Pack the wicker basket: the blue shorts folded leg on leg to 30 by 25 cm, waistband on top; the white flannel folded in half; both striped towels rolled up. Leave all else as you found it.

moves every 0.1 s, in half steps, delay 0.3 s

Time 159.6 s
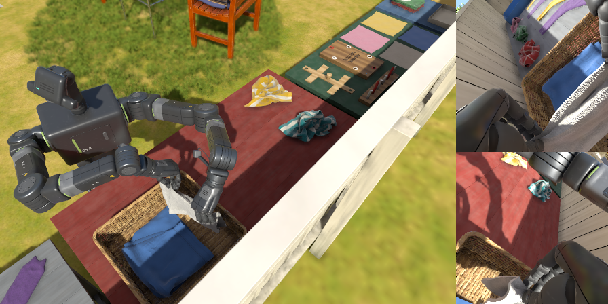C552 R453734390511598485579500562000t512537624i520553626m501551627r488548622l472550609e357708365 L486734359514598487566501575002t515465624i521448626m504447626r488453621l473451609e483713452

hold
hold
hold
hold
hold
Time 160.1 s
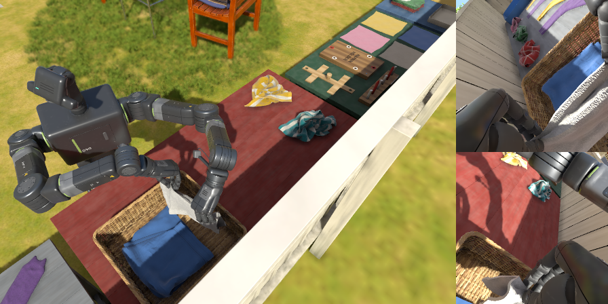C552 R453734390511598485579500562000t512537624i520553626m501551627r488548622l472549609e357708365 L486734359514598487566501575002t515465624i521448626m504447626r488453621l473451609e483713452

hold
hold
hold
hold
hold
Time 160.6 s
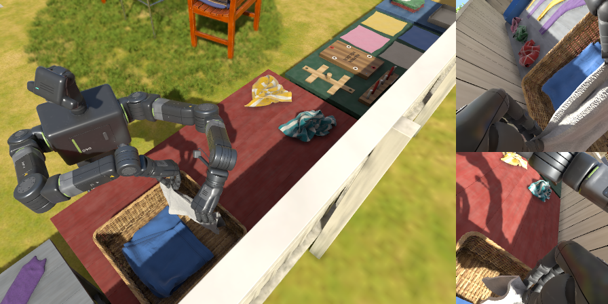C552 R453734390511598485579500562000t512537624i520553626m501551627r488548622l472549609e357708365 L486734359514598487566501575002t515465624i521448626m504447626r488453621l473451609e483713452

hold
hold
hold
hold
hold
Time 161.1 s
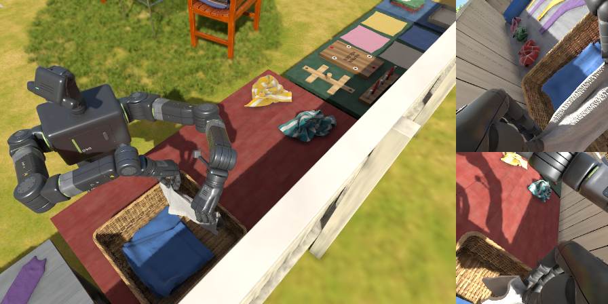C552 R453734390511598485579500562000t512537624i520553626m501551627r488548622l472549609e357708365 L486734359514598487566501575002t515465624i521448626m504447626r488453621l473451609e483713452

hold
hold
hold
R496504501 L496502501
R496510499 L496510501
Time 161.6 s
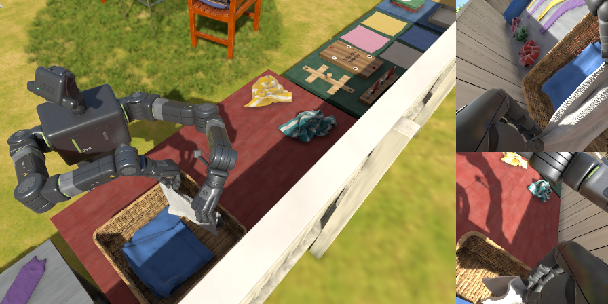C552 R453734390511598485579500562000t512537624i520553626m501551627r488548622l472550609e357708365 L486734359514598487566501575002t515465624i521448626m504447626r488453621l473451609e483713452

R493520497 L494522499
R493526495502500500500 L493528497
R491532493 L491532493
R490534491502498502500 L488534492
R488534492 L487534492502500500500
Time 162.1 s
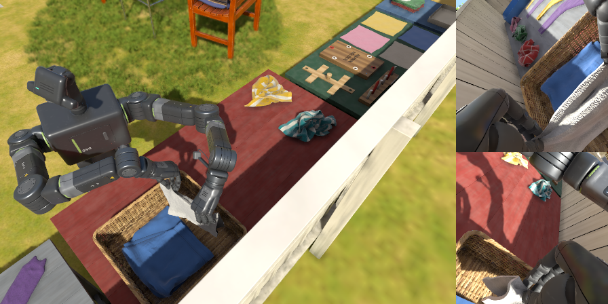C552 R452736390511598485579500562000t512537624i520553626m501551627r488548622l472549609e357709364 L486736359514598487566500575002t515465624i521448626m504447626r488453621l473451609e483714452

R488532492 L487532492
R486530490 L486530490
R486528486502500502500 L486528488500500500500
R484528487 L484528489
R486526486502498502500 L484526489500500502500
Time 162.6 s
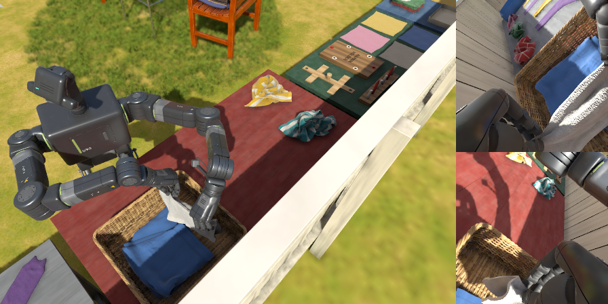C552 R451745388511599487578500563000t512537624i520553626m501551627r488547622l472549609e355715361 L484745357514598488566500575002t515465624i521448626m504447626r488453621l473451609e484719452

R484524487e486512490 L484522487
R481522485 L481522485
R479520481502500502500 L479520483e493502483
R476518480 L474518480
R476518478 L474516478500500500500
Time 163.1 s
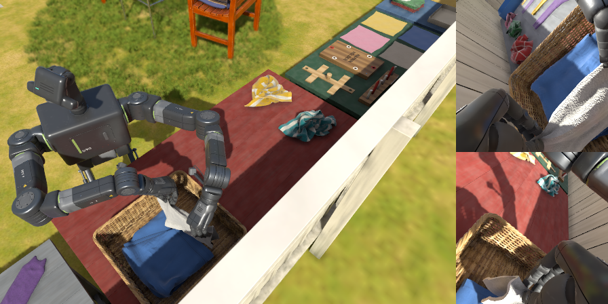C552 R448752385510599488578500563000t512537624i520553626m501551627r488547622l472549609e352719358 L481752354513599489566500575002t515465624i521448626m504447626r488453621l473451609e483722450

R474518478500498500500 L474518478
R474518476500498502500 L474518478
R472518476502498502500 L474518476502500500500
R474516476 L474516476
R474516478 L474516476
